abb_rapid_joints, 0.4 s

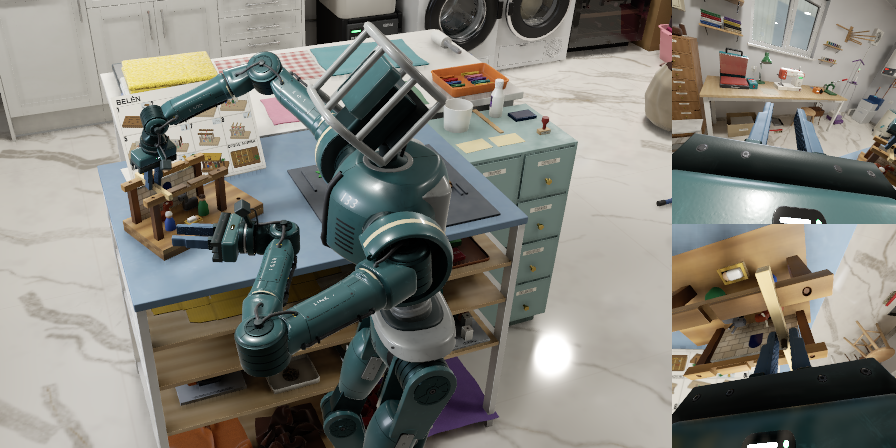R joints -53 127 28 75 -74 62 -112, 527 -511 172, 13 -22 -97, 84 54 -1, 16. L joints 84 28 -90 137 -6 -94 -92, 455 13 346, 97 -26 0, -26 -97 -1, 30. Torso joints 473. Base. Camera 407 1334 1225, -17 -82 -55, -98 20 0
T_ROB_R: MoveAbsJ [-52.5,127.5,27.6,75.1,-73.9,62.4,-112.0], vmax, fine, tool0;
T_ROB_R: g_MoveTo 16.0;
T_ROB_L: MoveAbsJ [83.9,28.0,-90.4,136.8,-6.5,-93.8,-92.5], vmax, fine, tool0;
T_ROB_L: g_MoveTo 30.5;
Set_torso [473.5];
Set_base [0.0,0.0,0.0];

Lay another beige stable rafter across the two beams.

T_ROB_R: MoveAbsJ [-52.1,127.4,27.6,75.2,-73.8,62.7,-112.0], vmax, fine, tool0;
T_ROB_R: g_MoveTo 25.8;
Set_base [-0.1,0.0,0.0];
